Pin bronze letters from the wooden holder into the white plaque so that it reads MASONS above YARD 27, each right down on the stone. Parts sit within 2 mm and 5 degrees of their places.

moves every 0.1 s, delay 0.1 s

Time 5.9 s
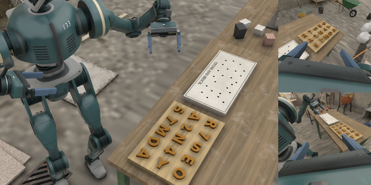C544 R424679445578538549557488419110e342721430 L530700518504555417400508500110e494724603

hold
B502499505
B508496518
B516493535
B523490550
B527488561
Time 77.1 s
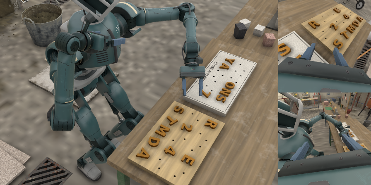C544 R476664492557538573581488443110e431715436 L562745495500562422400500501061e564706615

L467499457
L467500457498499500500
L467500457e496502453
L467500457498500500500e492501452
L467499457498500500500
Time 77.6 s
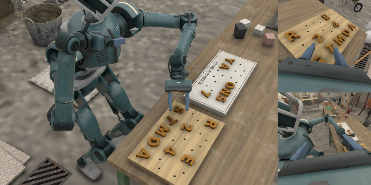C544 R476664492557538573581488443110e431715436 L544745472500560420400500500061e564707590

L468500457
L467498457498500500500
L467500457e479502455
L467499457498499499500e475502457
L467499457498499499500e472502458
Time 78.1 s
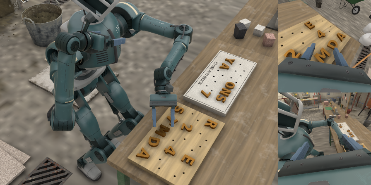C544 R476664492557538573581488443110e431715436 L527745451500558419400499500061e555709565

L467500457498500500500e468503459
L469499458498500500500
L469501460498500500500
L472506464
L483511477
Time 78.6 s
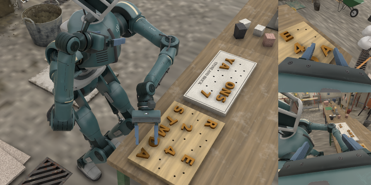C544 R476664492557538573581487443110e431715436 L510745428500556417400499499061e537710543

L493515490499500499500
L500511498
hold
hold
hold
hold
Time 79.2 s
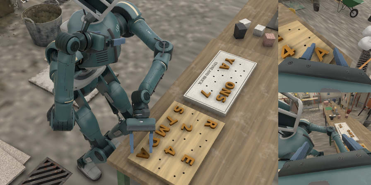C544 R476664492557538573581487443110e431715436 L505750422501555417400500499061e530714538

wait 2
L503504498500498500503
L506508497501497500500
L504510498
L502510499500499500500
L501507500
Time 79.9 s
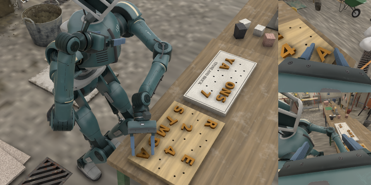C544 R476664492557538573581488443110e431715436 L506753422503556417400500497064e529715538

hold
hold
L500500500500500500460
L500500500500500500460
L500500500500500500460
L500500500500500500460
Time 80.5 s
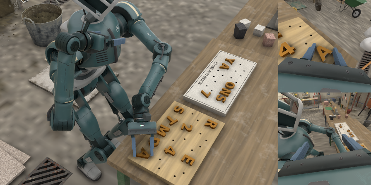C544 R476664492557538573581488443110e431715436 L506755422503556417400500496053e529716538

L500498500500500500490
L500490500500500500490
L500481501500500500490
L503475504
L509475509
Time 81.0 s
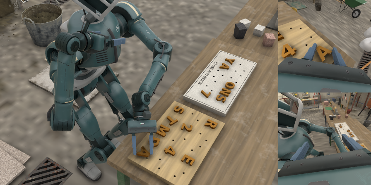C544 R476664492557538573581488443110e431715436 L506751422503556417400500496052e529714538

L521483521e527487520
L532493533e538492532
L538499540e540497537
L539501541501500501500e537500541
L539501541e533498542
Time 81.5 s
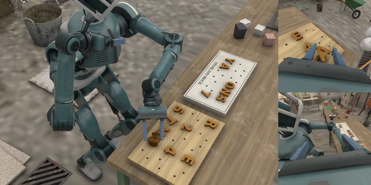C544 R476664492557538573581488443110e431715436 L519743434503555417400501496052e544709550

L540500542e530498545
L539500541e526498546
L539500541e522499546
L539501541e519498547
L540501541e516497547
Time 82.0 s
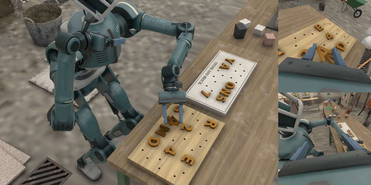C544 R476664492557538573581488443110e431715436 L540743456503556417400500496052e559709573

Re500500500 L539500541e511495546
Re500499500 L539500540e508495545
L539501540
L540500540500500501500
L539500540
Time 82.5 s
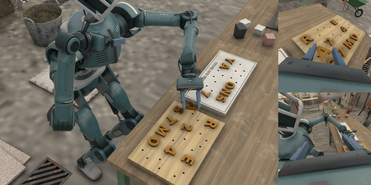C544 R476664492557538573581488443110e431715436 L561743478504556417400501496052e565707598

L539499540
L539500540
L540500541
L538500539
L539500540
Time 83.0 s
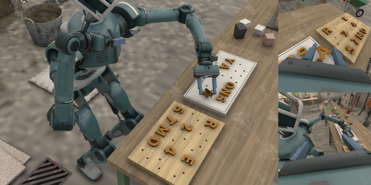C544 R476664492557538573581488443110e431715436 L583743500503556417400500496052e564710618

L539500540
L539500540
L540500540
L540500540e497502509
L540500540e498499506
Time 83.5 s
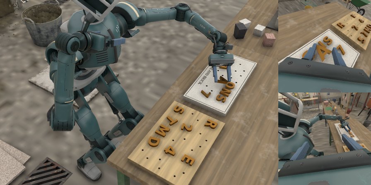C544 R476664492557538573581488443110e431715436 L604743521503556417400500496052e561714629

L540499540
L537500538501501500500
L534501535
L524506524
L513511513
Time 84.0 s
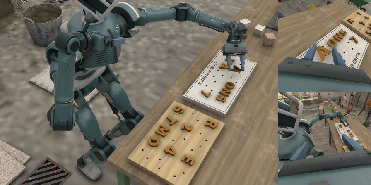C544 R476664492557538573581488443110e431715436 L622744540502556417400500498052e561714629

L505510504
hold
hold
hold
hold
hold
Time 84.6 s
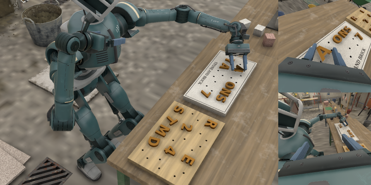C544 R476664492557538573581488443110e431715436 L627747545502556417400500497052e561716628

hold
L500501500
L500503500499500499500
L500505500499500498500
L499505501
L499505500
L500505500
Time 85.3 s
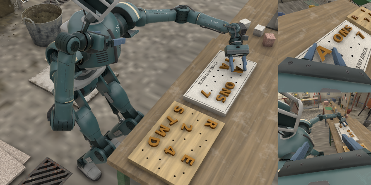C544 R476664492557538573581488443110e431715436 L627749546503555417400502497052e561717628

L500505500
L500505500
L500506500
L500506500
L500505500
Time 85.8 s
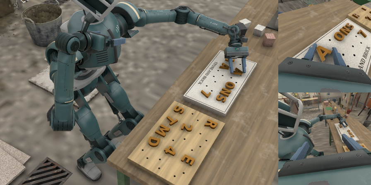C544 R476664492557538573581488443110e431715436 L627752546503555417400502497052e561718628

L500505500
L500504500
hold
hold
L500501500500500500510
hold
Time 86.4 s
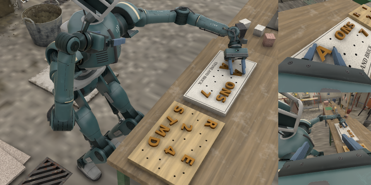C544 R476664492557538573581488443110e431715436 L627754546503555417400502497052e561719628

hold
hold
L500495500
L500487500
L494481496
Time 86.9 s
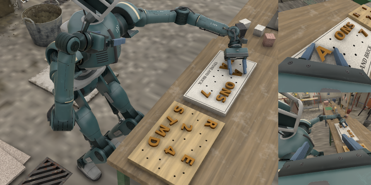C544 R476664492557538573581488443110e431715436 L627753545503555417400502497062e561719628

L483480488
L472486479
L463493471
L457499467
L456501467500501501500e499493504
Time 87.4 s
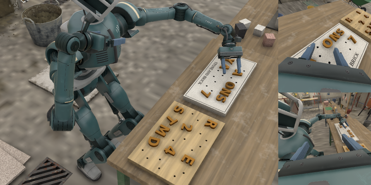C544 R476664492557538573581488443110e431715436 L614746535503556417400502497062e559716633

L456500467e501494499
L457500467e502496496
L457500467500501500500e504497491
L456500467e505495489
L457500467501501501500e506494486
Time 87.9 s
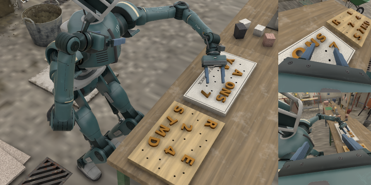C544 R476664492557538573581488443110e431715436 L591746518502556417400502499062e560713632

L456500467e507493482
L457500467e508492476
L457500468500501501500e508492473
L457500467
L457500467
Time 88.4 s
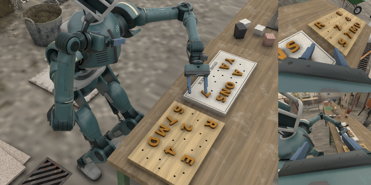C544 R476664492557538573581488443110e431715436 L568746500500557418400500500062e563709621

L459501468
L461501470500501500500
L469504476
L481509486
L491511494500500501500
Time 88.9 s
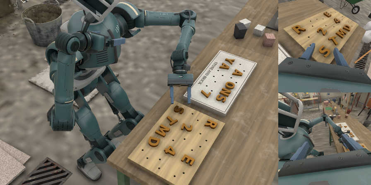C544 R476664492557538573581488443110e431715436 L549746485499557418400500501062e565710604

hold
hold
hold
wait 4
L502503499500500500493
L503506498501500500500e500498497
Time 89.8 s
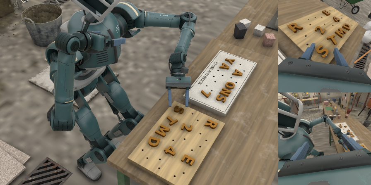C544 R476664492557538573581488443110e431715436 L547749484499557418400499501062e565713602

L502508497
L501507498
L501509500
L501508500
hold
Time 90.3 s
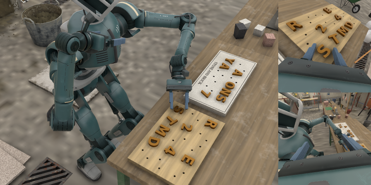C544 R476664492557538573581487443110e431715436 L548753483499558418400499501055e565713600

hold
L500500500
hold
L500500500500500500460
L500500500500500500460
L500500500500500500460
L500500500500500500460
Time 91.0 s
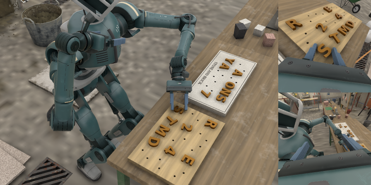C544 R476664492557538573581488443110e431715436 L548754483499558418400499501050e565714600

L500499500500500500490
L500491500500500500490
L501481501500500499490
L505475504
L512476509500500500500
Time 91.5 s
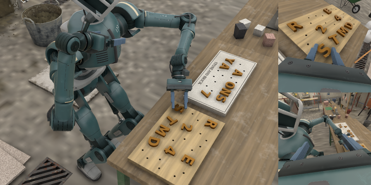C544 R476664492557538573581488443110e431715436 L548751483499558418400500501044e565712601

Re500500500 L526484519e499486524
L539493528
L546499532
L546500533
L546500533
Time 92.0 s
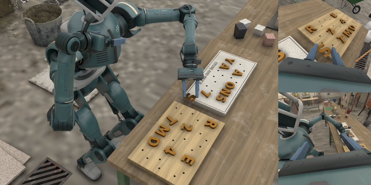C544 R476664492557538573581488443110e431715436 L563744494499557418400500501044e565707614

L545500533
L546500533
L546500533
L546500532500500500500
L546500533
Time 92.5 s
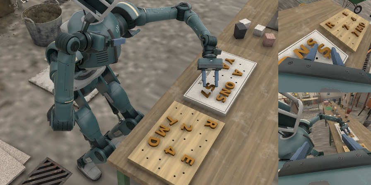C544 R476664492557538573581488443110e431715436 L588744512499557418400500501044e562712627

L546500533
L546500533e500500500
L544500531
L541500529
L528507520
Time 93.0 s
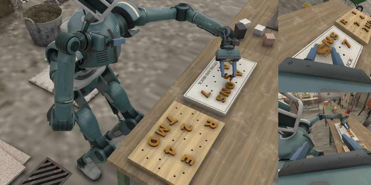C544 R476664492557538573581487443110e431715436 L613744530499557418400500502044e561713628

L516511511
L506509504
hold
hold
L500500500
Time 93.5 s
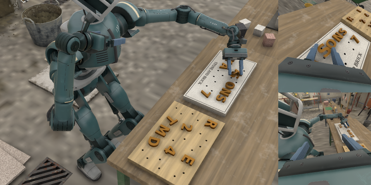C544 R476664492557538573581488443110e431715436 L621747536499557418400500501044e562715626

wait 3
L500501499
L500503499
L500505500
L500505501
L500505500
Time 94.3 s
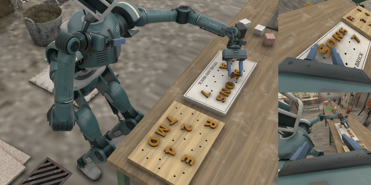C544 R476664492557538573581488443110e431715436 L621749536499557418400500501044e562716625

L501505500
L500505500
L500505500
L500505500
L500506500
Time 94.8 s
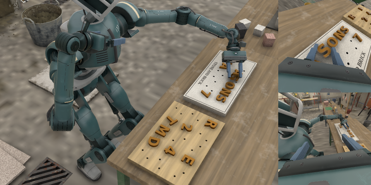C544 R476664492557538573581488443110e431715436 L621751536499557418400500501044e562717625

L500505500
L500505500
L500504500
hold
hold
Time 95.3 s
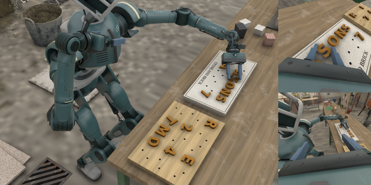C544 R476664492557538573581488443110e431715436 L621754536499557418400500501044e562718625

L500501500500500500510
hold
hold
hold
L500495500
L500487500
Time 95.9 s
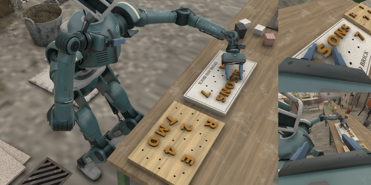C544 R476664492557538573581488443110e431715436 L621754536499557418400500501054e562718625

L497481495
L491480485500499500500
L485485473500498500500
L480493462500497500500
L476499455500497500500
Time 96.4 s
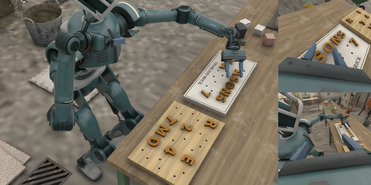C544 R476664492557538573581488443110e431715436 L618746530500557418400500500054e562715625

L475500454499497500500e504494485
L475499455499497500500
L475499455499497500500
L475500454500497500500
L476500455500496500500
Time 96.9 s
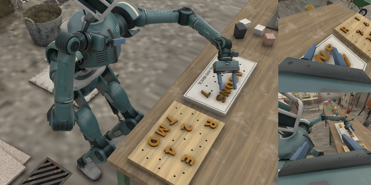C544 R476664492557538573581488443110e431715436 L604745505504557418400499494054e564712615

L476499455499496500500
L476500455499497500500
L476500455500497500500
L477500456500497500500
L477499456499497499500e495487460
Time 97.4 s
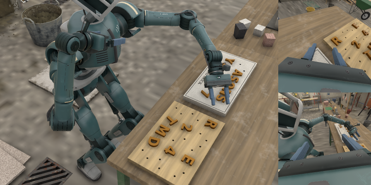C544 R476664492557538573581488443110e431715436 L592746483509556418401499489054e565708598

L478500458499497499500e493488460
L483503468500497500500e493494468
L490509481e495501480
L496511492e497502491
Le499501498
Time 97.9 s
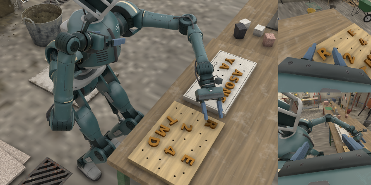C544 R476664492557538573581487443110e430715436 L581747462513556418401499484054e562704580

L500500500
hold
hold
hold
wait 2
L499504500500500500515
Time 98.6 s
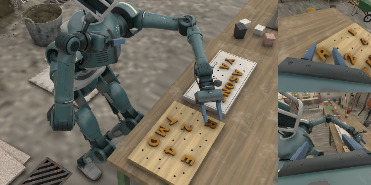C544 R476664492557538573581488443110e431715436 L581749462513556418401499484054e562704579

L498507500
L498509500
L498510500
L499511500
L499510500
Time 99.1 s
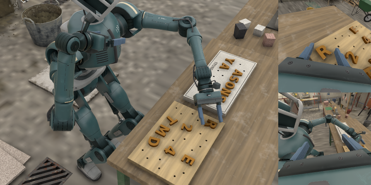C544 R476664492557538573581488443110e431715436 L580753462513556418401499484069e562706579

L500506500
hold
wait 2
L500500500500500500460
L500500500500500500460
L500500500500500500460
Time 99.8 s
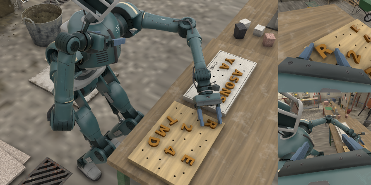C544 R476664492557538573581488443110e431715436 L580755462513556418401499484069e561707579

L500500500500500500460
L500500500500500500490
L500500500500500500490
L500496500500500500490
L500488500
L501479502
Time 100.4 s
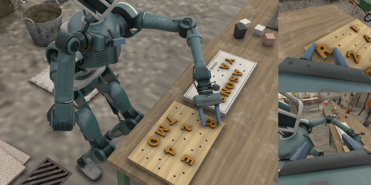C544 R476664492557538573581488443110e431715436 L580755462513556418401500484058e561707579

L501474504
L504477515
L509486531
L514494544
L514498549
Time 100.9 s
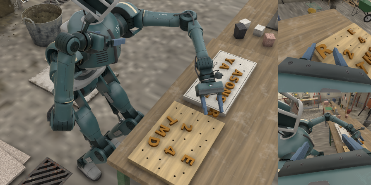C544 R476664492557538573581488443110e431715436 L583744471514556418401500483058e563702587

L514500549e503500546
L514500549
L515500549
L515501550
L515501550
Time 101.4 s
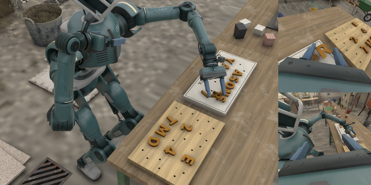C544 R476664492557538573581487443110e431715436 L591743497514556418401500484058e565703612

L514501549500500501500
L515500549
L515500549
L515500549
L515500549
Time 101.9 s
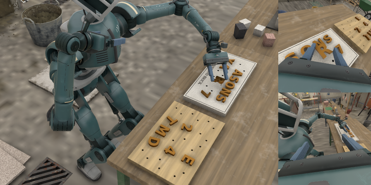C544 R476664492557538573581488443110e431715436 L598744522514556418401500483058e559708634

L515500549
L514501546
L511504536
L507510521
L503511509
